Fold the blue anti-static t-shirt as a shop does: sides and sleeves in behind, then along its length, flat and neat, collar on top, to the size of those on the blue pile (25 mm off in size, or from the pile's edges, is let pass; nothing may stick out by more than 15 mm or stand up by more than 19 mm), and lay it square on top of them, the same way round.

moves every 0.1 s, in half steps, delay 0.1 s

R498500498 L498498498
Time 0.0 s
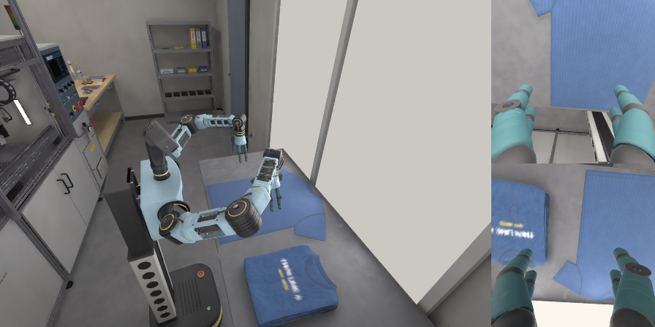C534 R528669441500600500464500593112t519434631i519566631m481566631r481434631e499625371 L492673541500600500536500407112t519566631i519434631m481434631r481566631e418630556

B500499502
B499496508
B498492517
R498498496 B497488526
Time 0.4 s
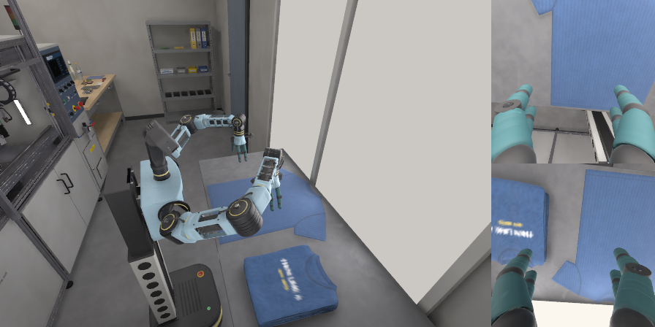C534 R528669442500600500462500593112t519434631i519566631m481566631r481434631e500625371 L491673542500600500538500407112t519566631i519434631m481434631r481566631e417630555

B496484534
B496480542
B495476550
B495473556
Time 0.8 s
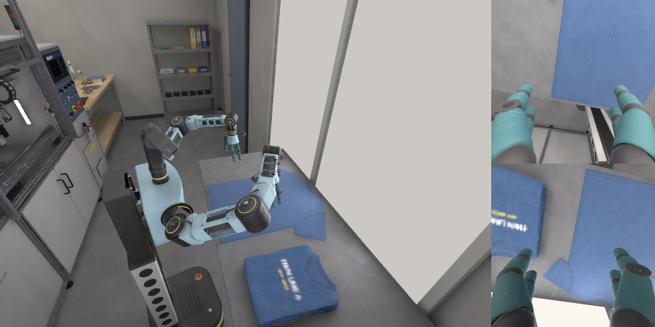C534 R528669449500600500452500588112t519434631i519566631m481566631r481434631e506625375 L479673544500600500548500412112t519566631i519434631m481434631r481566631e406630550

B494471562
B494468567
B494466572
B493464576
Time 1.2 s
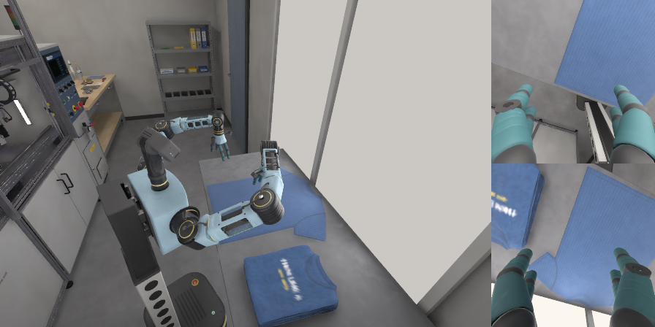C534 R526669460500600500436500577112t519434631i519566631m481566631r481434631e518625383 L460673544500600500564500423112t519566631i519434631m481434631r481566631e387630536

B493463579
B493461580
B493461581
B493461582
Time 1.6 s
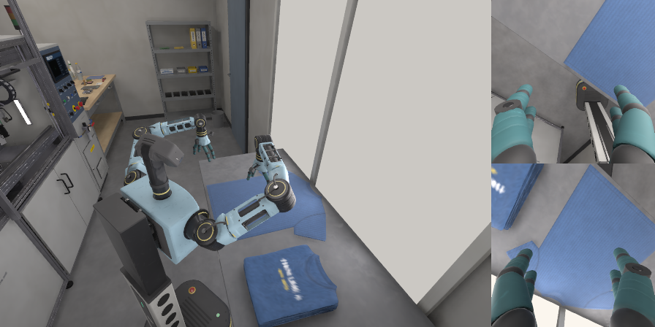C534 R520669473500600500420500559112t519434631i519566631m481566631r481434631e531625396 L436673538500600500581500441112t519566631i519434631m481434631r481566631e368630514

B493461582
B493462580
B494464576
B494466573
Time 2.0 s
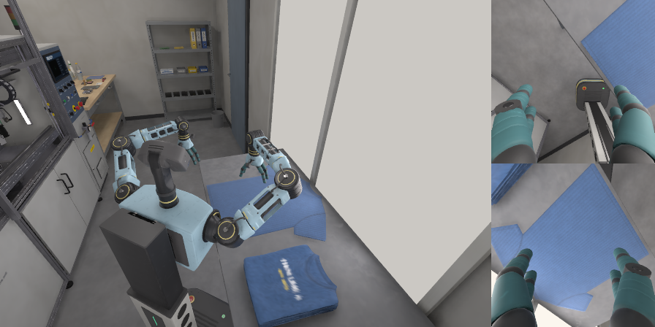C534 R511669484500600500407500538112t519434631i519566631m481566631r481434631e541625412 L413673527500600500593500462112t519566631i519434631m481434631r481566631e353630486

B494467569
B494469564
B494473558
B495476551
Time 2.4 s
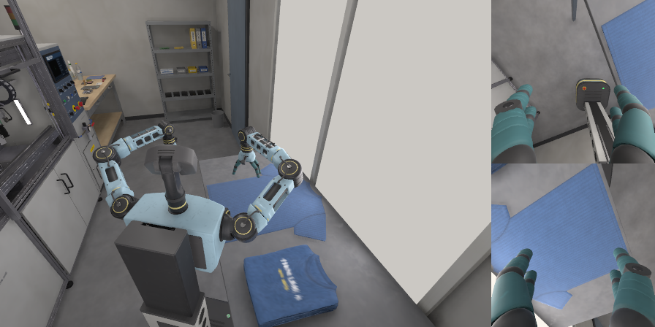C534 R502669492500600500402500518112t519434631i519566631m481566631r481434631e546625428 L398673514500600500598500482112t519566631i519434631m481434631r481566631e347630461

L498500498 B496479544
B496483537
B497487528
B498490520
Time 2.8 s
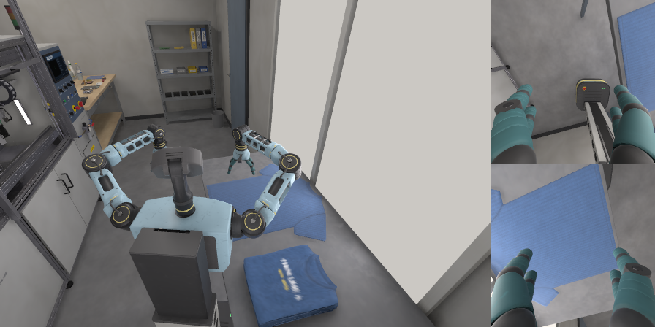C534 R496669495500600500400500506112t519434631i519566631m481566631r481434631e547625439 L389673504500600500600500494112t519566631i519434631m481434631r481566631e345630444

B499494511
hold
hold
hold
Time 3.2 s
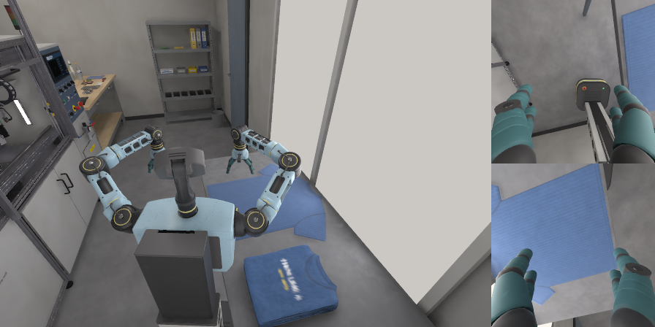C534 R494669496500600500400500503112t519434631i519566631m481566631r481434631e547625442 L388673502500600500600500497112t519566631i519434631m481434631r481566631e345630439

hold
hold
R523500487500506500500t500503500i500497500m500497500r500503500 L519500487500506500500t500497500i500504500m500504500r500496500
R545500478500512500500t500512500i500488500m500488500r500512500 L535504476500512500500t500488500i500512500m500512500r500488500
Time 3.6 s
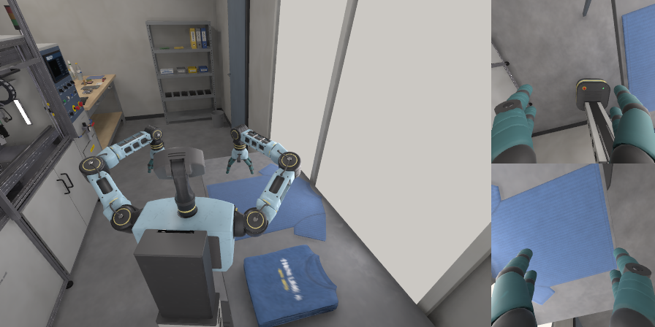C534 R494669496500600500400500503112t519434631i519566631m481566631r481434631e547625442 L388673502500600500600500497112t519566631i519434631m481434631r481566631e345630439

R567502469500518500500t500512500 L552508467500518500500t500488500i500512500m500512500r500488500
R576504464500522500500t500511500i500489500m500489500r500511500 L560510461500522500500t500489500i500511500m500511500r500489500
R584508460500524500500t500511499i500490499m500490499r500510499 L566512457500524500500t500489500i500511500m500511500r500489500
R588510458500526500500t500511500i500489500m500489500r500511500e557520445 L570516455500526500500t500489500i500511500m500511500r500489500
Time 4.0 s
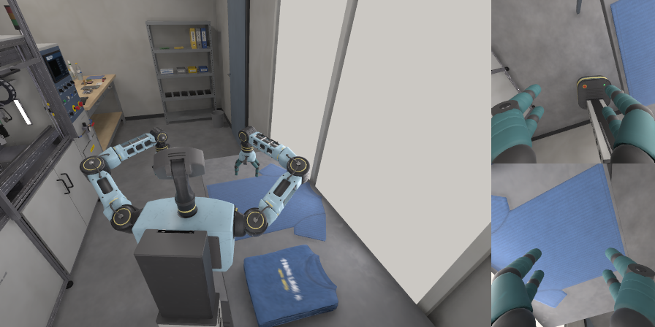C534 R505669491500600500401500514088t519448631i519553632m481553632r481447632e555627436 L396674497500600500599500486088t519552631i519447631m481447631r481553631e346630440

R594514455498528500500t500511500i500489500m500489500r500511500e557524439 L574520452500528500500t500489500i500511500m500511500r500489500
R598516455498530500500t500512500i500488500m500488500r500512500e555530435 L578522450500532498500t500489500i500511500m500511500r500489500
R600522453498532498500t500511500i500489500m500489500r500511500e553538433 L581526446500532498500t500489500i500511500m500511500r500489500
R602526453500532498500t500505500i500490500m500490500r500510500e549544432 L583530446500534498500t500495500i500510500m500510500r500490500
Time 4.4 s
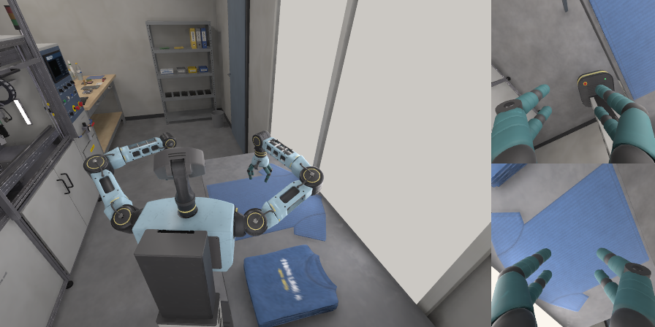C534 R522672484499600500405499531060t519463631i519540631m481540631r481460631e566632425 L409678489500600500595501469061t519537631i519460631m481460631r481540631e348630442

R604530451500534498500t500504500i500495500m500495500r500505500e544548428 L583534444500534500500t500495500i500505500m500505500r500495500
R604534451500534500500t500502500i500499500m500499500r500501500 L585536444498536500500t500499500i500501500m500501500r500499500
R604538451498536500500t500508498i500491498m500491498r500509498 L585538444498536498500t500492498i500509498m500509498r500491498
R604542453498536498500t500501500i500499500m500499500r500501500 L585542442498538498500t500499499i500501499m500501499r500499499e552498533
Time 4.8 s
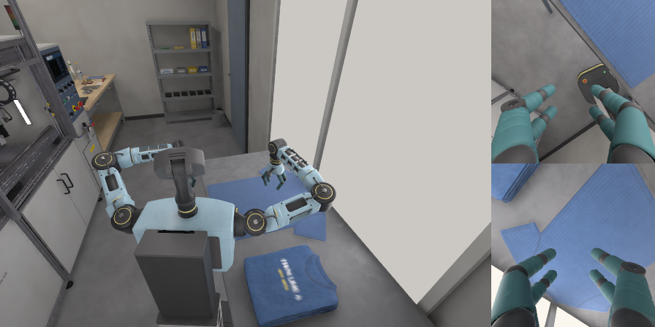C534 R540678475499600501413499549048t519469631i519533631m481533631r481467631e575641411 L425684479499600500586501450049t519532631i519467631m481467631r481533631e354629446

R602544453498538498500i500499500m500499500r500501500 L583544442500538498500i500501500m500501500r500499500e558500533
R600548453498538498500 L583546442500538498500t500503501e562502533
R596550453500538498500 L581548444500538498500e566506533
R594550455500536498500 L579550446500538498500
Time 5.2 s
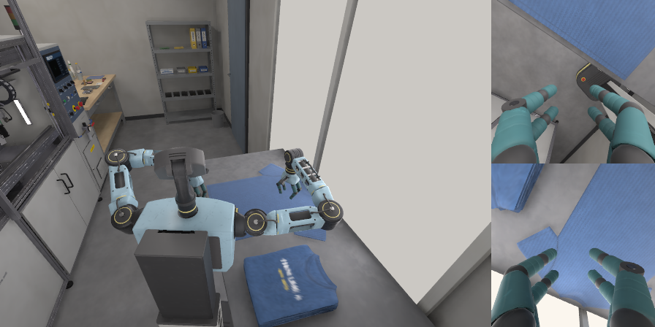C534 R558686468499600500426499568045t519469631i519531631m481531631r481469631e579651398 L440692469499600500573501431046t519531631i519469631m481469631r481531631e364629452

R590550458500536498500 L577550446500536498500
R586552460498536498500 L575550446500536498500
R582554462498534498500 L572552448500532498500
R578558464498530498500 L568554451500528498500
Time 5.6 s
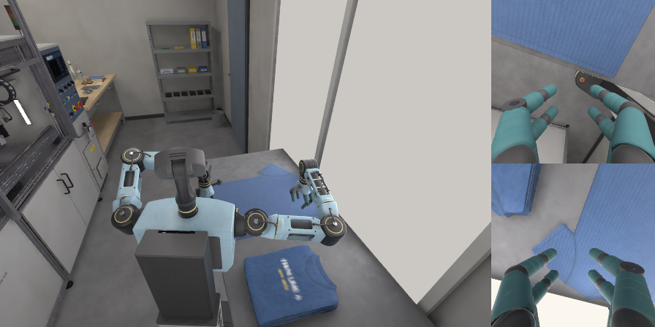C534 R574695461499600500443499582045t519469631i519531631m481531631r481469631e579660388 L454701460499600500556501417046t519532631i519469631m481469631r481531631e377631458

R572564466500526498500e492528464 L564556453500524498500
R567568469500524498500e493524470 L560558455500524498500
R561572471500524498500e493520472 L556558459500522498500
R555574473500522498500e493518476 L552558461500520498500
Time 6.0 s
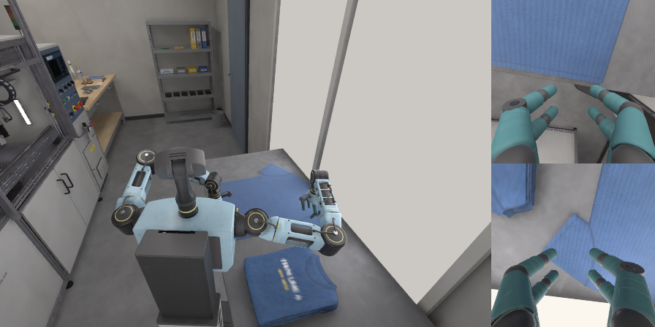C534 R587707455498600500457499590045t519469631i519531631m481531631r481469631e577665381 L465711452499600500542501409046t519532631i519469631m481469631r481531631e391635461

R549572476500520498500 L546556466500518498500
R545568478500518498500 L542554468500518498500
R539562480500518498500 L537548472502516498500
R531552482500514498500 L531540476502514498500
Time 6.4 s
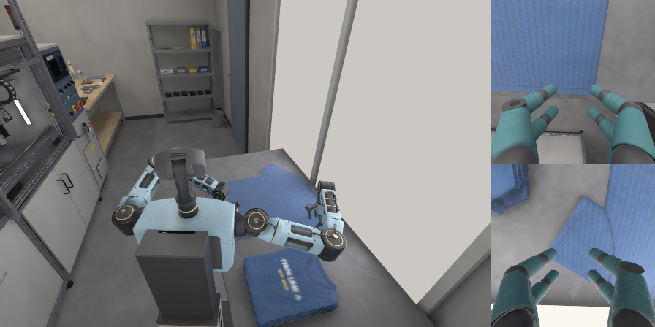C534 R596720451499600500468500595045t519469631i519531631m481531631r481469631e576667378 L474721446499600500531500405046t519532631i519469631m481469631r481531631e402640462

R519534489502510498500 L519526483
L508512492500504498500
hold
R498498498500500498500
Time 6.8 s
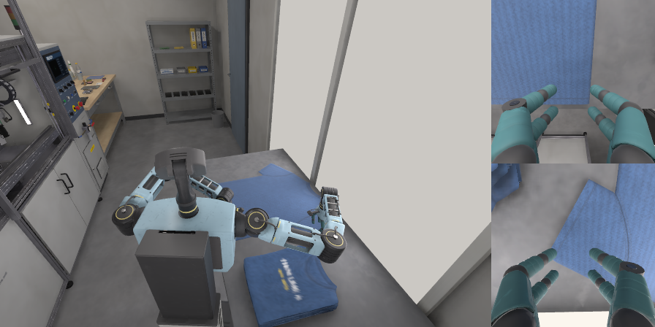C534 R599726450499600500474500596045t519469631i519531631m481531631r481469631e576667377 L477725444499600500527500404046t519532631i519469631m481469631r481531631e408643461

L498500498
hold
hold
R498496496 L498498496
R496496496 L496498496
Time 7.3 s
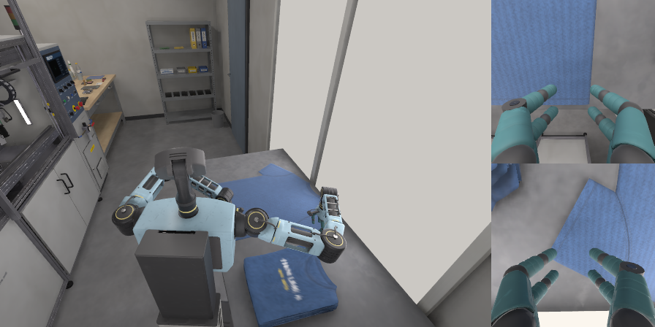C534 R599726450500600500473500596045t519469631i519531631m481531631r481469631e576667377 L477725444500600500527500404046t519532631i519469631m481469631r481531631e408644461

hold
hold
hold
R500504500 L496508498
R502512502 L494516498
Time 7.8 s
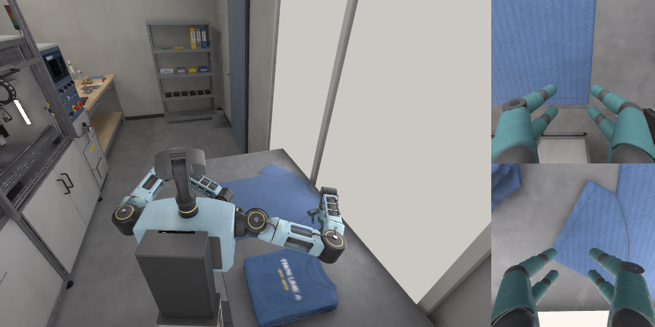C534 R599725450500600500473500596045t519469631i519531631m481531631r481469631e576667376 L477725443500600500527500404046t519532631i519469631m481469631r481531631e407644461

R502522502 L492524500
R504528504 L492528500
R502530502 L492532500
R502532502 L494534498
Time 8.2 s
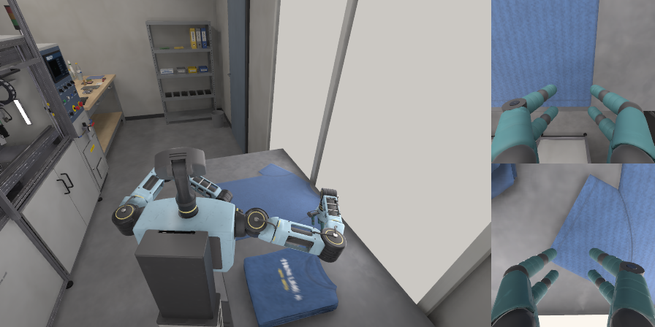C534 R600729450500600500473500596045t519469631i519531631m481531631r481469631e576667377 L476729444500600500527500404046t519532631i519469631m481469631r481531631e407645461

R500532500 L496534498
R500532498 L498532498
R498528498 L498528500
R498522498e504484510 L498522498
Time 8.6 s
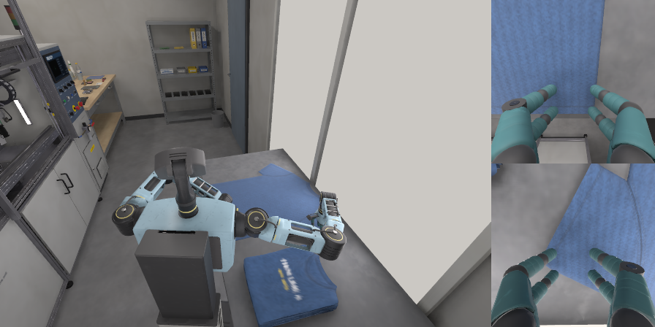C534 R600735451500600500473500596045t519469631i519531631m481531631r481469631e577666379 L476735444499600500527500404046t519532631i519469631m481469631r481531631e408648462

R498514498e502490506 L498514498
Re502492506
L498504498
hold
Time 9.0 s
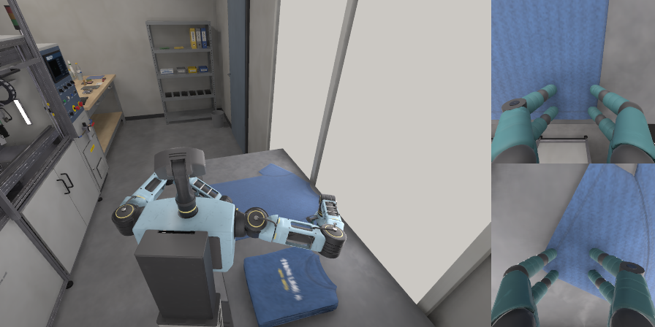C534 R600738451500600500473500596045t519469631i519531631m481531631r481469631e577664380 L476738444500600500527500404046t519532631i519469631m481469631r481531631e409650462

Rt500499500r500499500 Lt500499500
Rt500505500i500495500m500495500r500505500 Lt500495500i500505500m500505500r500495500
R498502500 L496504500
R496502502i500495500m500495500 L496504504t500495500i500505500m500505500r500495500
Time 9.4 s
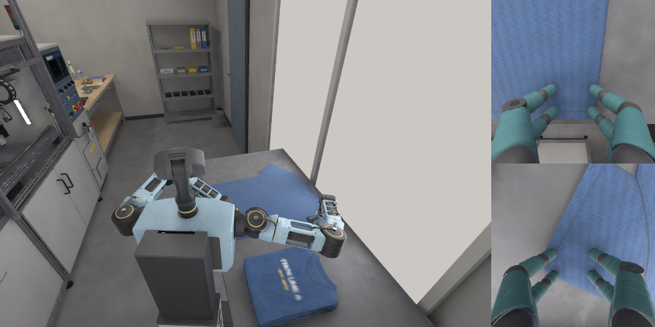C534 R600738451500600500473500596042t519471631i519529631m481529631r481471631e577664380 L476738444500600501527501404043t519529631i519470631m481470631r481529631e409650462

R496502504t500505500i500495500m500495500r500505500 L496504504t500495500i500505500m500505500r500495500
R496502506t500505500i500495500m500495500r500505500e502490508 L496504506t500495500i500505500m500505500r500495500
R496504506t500505500i500495500m500495500r500505500e502490510 L496504506t500495500i500505500m500505500r500495500
R496504506t500505500i500495500m500495500r500505500e502490510 L496504506t500495500i500505500m500505500r500495500
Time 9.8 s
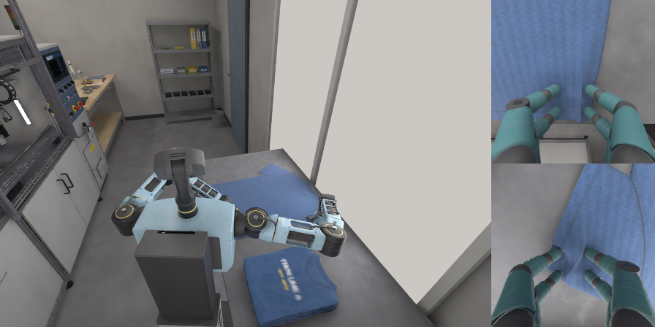C534 R600738452500600500473500596031t519477631i519524631m481524631r481476631e578664381 L475738445500600500527501404032t519523631i519475631m481475631r481524631e409650462

R496504504t500505500i500495500m500495500r500505500 L496504506t500495500i500505500m500505500r500495500
R496502504t500504500i500495500m500495500r500505500 L496504506t500495500i500505500m500505500r500495500
R496502504t500504500i500495500m500495500r500505500 L496504506t500495500i500505500m500505500r500495500
R496502506t500504500i500495500m500495500r500505500 L496504506t500495500i500505500m500505500r500495500
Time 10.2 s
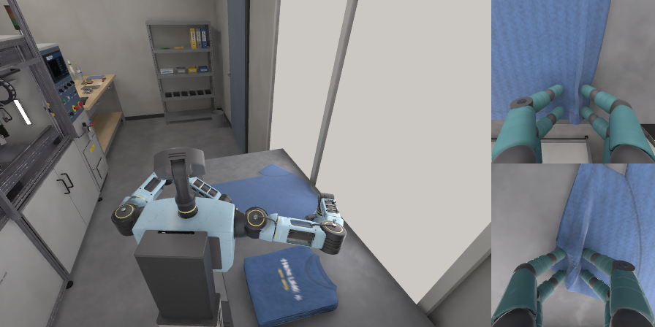C534 R599738453500600500473500596020t519482631i519519631m481519631r481482631e578662382 L475738446500600500527500404021t519517631i519480631m481480631r481519631e408650462

Rt500504500i500495500m500495500r500505500 L496504506t500495500i500505500m500505500r500495500
R498502504t500504500i500495500m500496500r500505500 L496504504t500495500i500505500m500505500r500495500
R498502504t500504500i500495500m500496500r500505500 L496504504t500495500i500504500m500505500r500495500
R496504506t500504500i500495500m500496500r500505500 L496504506t500495500i500505500m500505500r500495500
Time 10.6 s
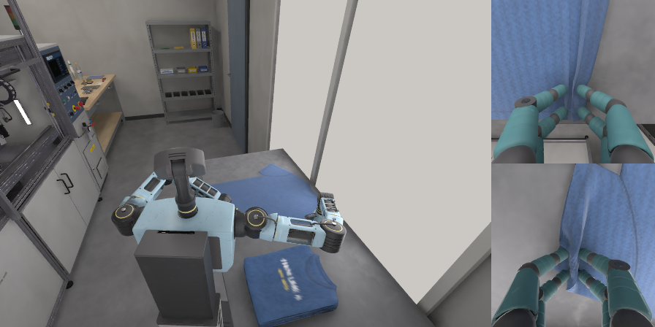C534 R599738454500600500473500596010t519487631i519514631m481514631r481487631e578662383 L475738447500600500527500404011t519512631i519485631m481485631r481513631e407650462

Rt500504500i500495500m500496500r500505500 L496504506t500495500m500505500r500495500
R496502504t500504500i500495500m500496500r500505500 L496504506t500495500i500504500m500505500r500495500
Rt500504500i500495500m500496500r500505500 Lt500494500i500504500m500505500r500495500
R498504502t500504500i500495500m500496500r500505500 Lt500499500i500505500m500505500r500494500
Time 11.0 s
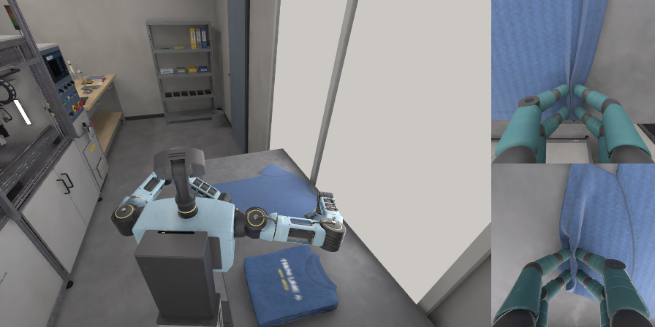C534 R599738455500600500473500596002t519491631i519510631m481510631r481492631e578661384 L474737448500600500527500404003t519507632i519488631m481489631r481509632e407650462

Rt500501500i500494500m500499500r500506500 Lm500506500r500494499
Rt500506498i500491496m500492497r500509496 Li500501500m500504500r500495499
Rt500517491i500475486m500475487r500525485 Lt500486493i500516492m500517491r500482490
Rt500527484i500463473m500463474r500537472 Lt500476486i500531480m500531479r500467478
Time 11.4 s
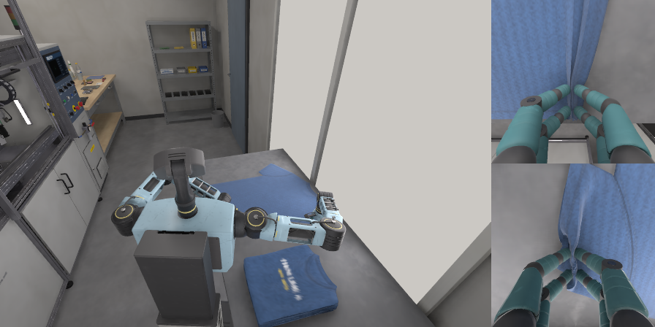C534 R599737455500600500473500596001t519491632i519508632m481510631r481493632e578661385 L474737449500600500527500404002t518507632i519489631m481491632r481508632e407650462

Rt500530480i500460467m500459468r500540466 Lt500469479i500540469m500540468r500459466
Li500539470
Rr500540467 Lt500470480m500539469
Rt500529481
R498496502
R496486508 L498502500
R493474516 L498500500
R489462523 L498498500
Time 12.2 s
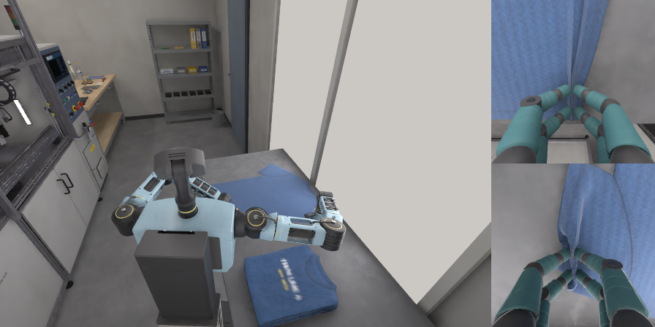C534 R599737456500600500474500596000t518491631i519507631m481509631r481493632e578661385 L474737449500600500527500404000t518507632i519490631m481491631r481507632e407650462

R487454527 L498496500
R487452531 L498494498
R488450535 L498492498
R486450537 L498490500
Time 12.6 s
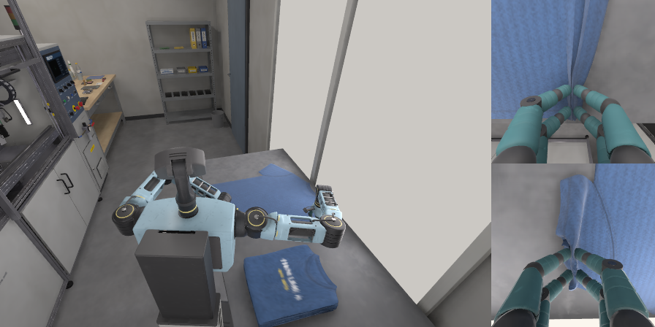C534 R597730461500600500473500596000t518491631i519507631m481509631r481493632e579660388 L474737449500600500527500404000t518507632i519490631m481491631r481507632e406649462

R486448539 L496490500
R484448541 L496490500
R484448543 L498492500
R484450543 L498492500
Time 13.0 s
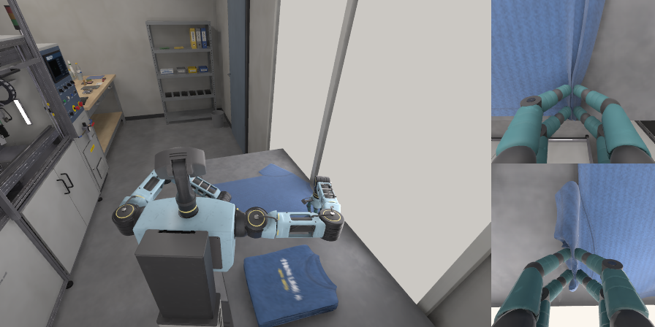C534 R595721468500600500473500596000t518491631i519507631m481509631r481493632e579657393 L474735449500600500527500404000t518507632i519490631m481491631r481507632e406648462

R484452543 L498492502
R484454543 L498490502
R486458541 L498490500
R486462539 L498492500
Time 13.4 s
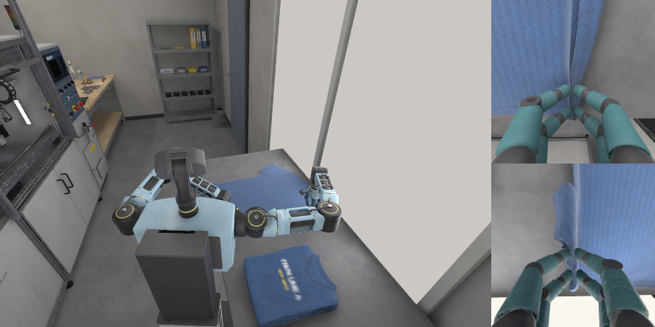C534 R593713476500600500473500596000t518491631i519507631m481509631r481493632e578654400 L474734450500600500527500404000t518507632i519490631m481492631r481507632e405648462

R486466533 L498494500
R487472529 L496494500
R491480520
hold
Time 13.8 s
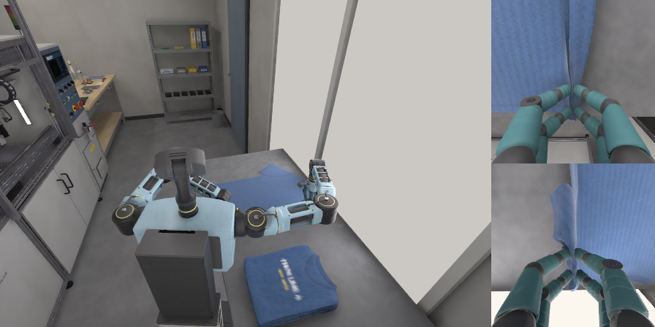C534 R591707482500600500474500596000t518491631i519507631m481509631r481493632e577651407 L474733450500600500527500404000t518507632i519490631m481492631r481507632e405647462

hold
hold
hold
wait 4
B502501500
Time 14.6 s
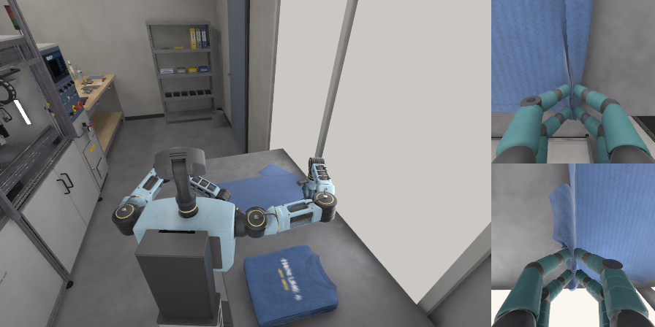C534 R590706484500600500473500596000t518491631i519507631m481509631r481493632e577650408 L474733450500600500527500404000t518507632i519490631m481492631r481507632e405647462

B511504500
L498500500 B524508500
B535511500
B538512500
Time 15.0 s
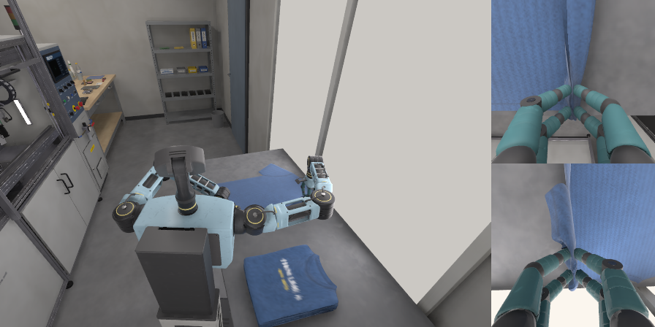C534 R588706490500600501474499596000t518491631i519507631m481509631r481493632e575650413 L472732456500600501527501404000t518507632i519490631m481492631r481507632e403647467

B533510499
R500496494 B522507499
hold
hold
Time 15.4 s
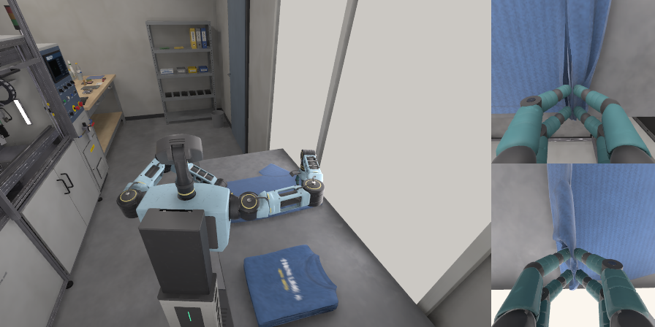C534 R585706504500600499473501596000t518491631i519507631m481509631r481493632e571650427 L468733471500600500527500404000t518507632i519490631m481492631r481507632e400647481

hold
hold
hold
hold
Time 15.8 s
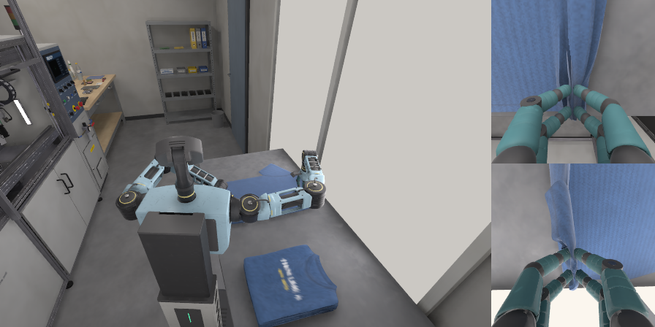C534 R585706502500600500474500596000t518491631i519507631m481509631r481493632e571650427 L469732469500600500526500404000t518507632i519490631m481492631r481507632e400647481

L498498498
hold
hold
hold
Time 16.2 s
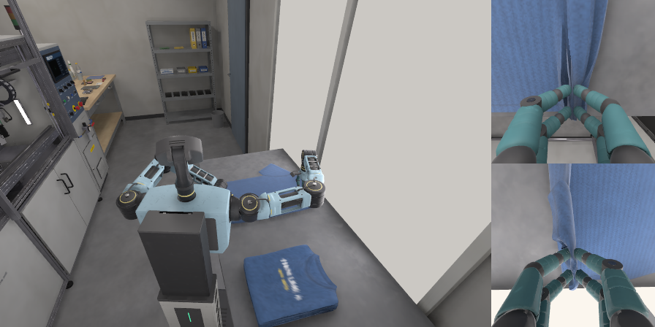C534 R585706503500600500474500596000t518491631i519507631m481509631r481493632e571650427 L469732469500600500526500404000t518507632i519490631m481492631r481507632e399647481

hold
hold
hold
hold
hold
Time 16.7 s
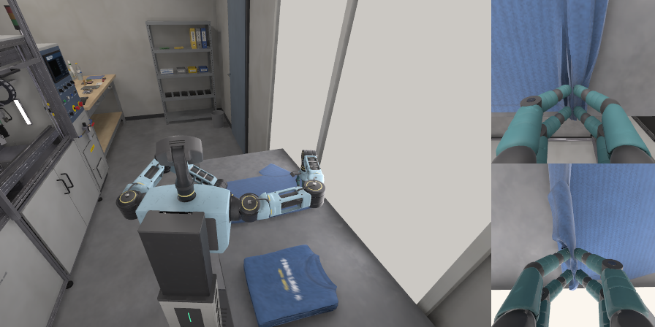C534 R585706503500600500474500596000t518491631i519507631m481509631r481493632e571650427 L469732469500600500527500404000t518507632i519490631m481492631r481507632e399647481

hold
R494504506 L498500498
R493508514
R491514524 L498502498
R489518531 L498502498
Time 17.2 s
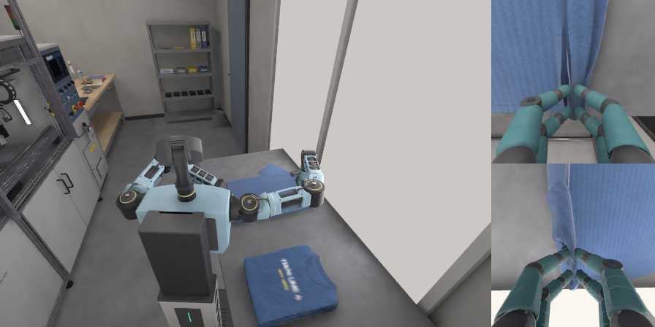C534 R584707504500600500474500596000t518491631i519507631m481509631r481493632e571650428 L469733469500600500527500404000t518507632i519490631m481492631r481507632e399647481

R488522533 L498502498
R488524535 L498502498
R486526537 L498502496
R486528539 L498504496
